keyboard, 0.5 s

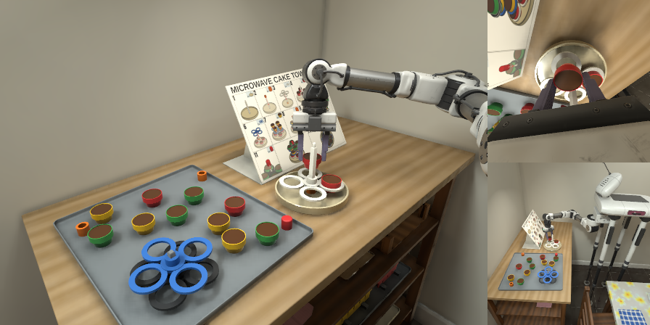R 175 391 790, -3 98 -20, 99 0 -13, 51. Base. Camera 482, -2 46 89, 100 4 0

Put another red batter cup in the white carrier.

> a2 f24 s2 x4
